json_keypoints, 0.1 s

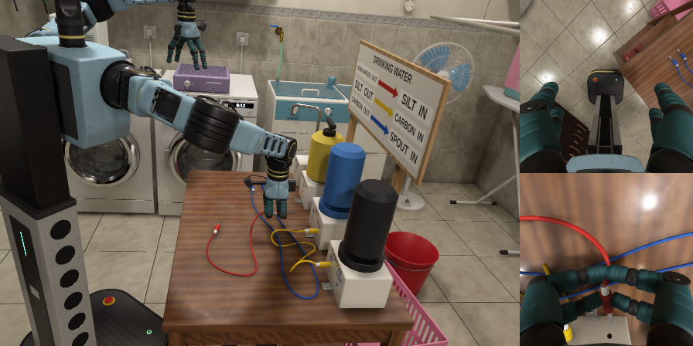R 295 -509 37, 0 0 -100, 77 63 0, 0, tips 19 -4 107, 19 6 107, -19 12 107, -19 -11 108. L 455 -6 373, 0 0 -100, 0 -100 0, 112, tips 19 66 131, 19 -66 131, -19 -66 131, -19 66 131. Base. Camera -528 -985 652, 75 49 -45, 58 -81 8
{"right": {"points": [295.4, -509.4, 157.4, 287.6, -515.3, 37.4, 303.0, -502.6, 37.4], "thumb": [18.6, -4.4, 106.8], "index": [18.6, 6.2, 106.9], "middle": [-18.6, 11.5, 107.0], "ring": [-18.6, -11.3, 107.5]}, "left": {"points": [455.0, -6.6, 493.2, 454.8, -72.3, 373.1, 454.9, 59.4, 373.3], "thumb": [18.6, 66.1, 131.0], "index": [18.6, -66.1, 131.1], "middle": [-18.6, -66.1, 131.1], "ring": [-18.6, 66.1, 131.0]}, "base": [0.0, 0.0, 0.000]}

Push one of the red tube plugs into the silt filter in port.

{"right": {"points": [320.1, -530.7, 142.4, 312.8, -537.3, 22.4, 329.6, -526.5, 22.4], "thumb": [18.6, 5.7, 97.8], "index": [18.6, -10.4, 92.0], "middle": [-18.6, -6.0, 91.8], "ring": [-18.6, 6.8, 91.8]}, "left": {"points": [455.4, -6.9, 493.0, 455.1, -72.5, 372.9, 455.1, 59.2, 373.2]}, "base": [0.0, -0.1, 0.000]}
